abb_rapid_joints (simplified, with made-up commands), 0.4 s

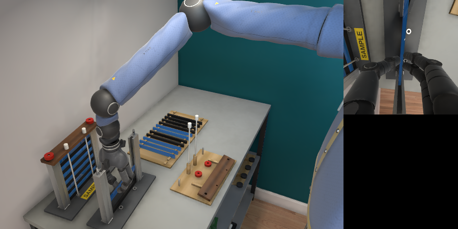R joints 93 11 -122 84 -60 5 -22, 799 8 101, 0 -2 -100, -100 -10 0, 3, tips 0 -11 176, 15 14 177, -15 14 177. Torso joints 864. Base. Camera 217 637 907, 41 -75 -52, -88 -47 -2
MoveAbsJ [92.9,11.3,-122.1,84.5,-60.0,5.3,-21.7], v10, fine, tool0;
g_MoveTo 3.1;
Set_thumb [0.0,-11.2,176.0];
Set_index [15.2,14.5,177.0];
Set_middle [-15.2,14.3,177.0];
Set_torso [864.3];
Set_base [0.0,0.0,0.0];

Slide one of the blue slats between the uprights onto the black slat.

MoveAbsJ [89.6,10.5,-123.0,81.8,-58.0,3.2,-23.0], v150, fine, tool0;
g_MoveTo 0.0;
Set_thumb [0.0,2.9,169.7];
Set_index [15.2,3.1,172.9];
Set_middle [-15.2,3.0,172.8];
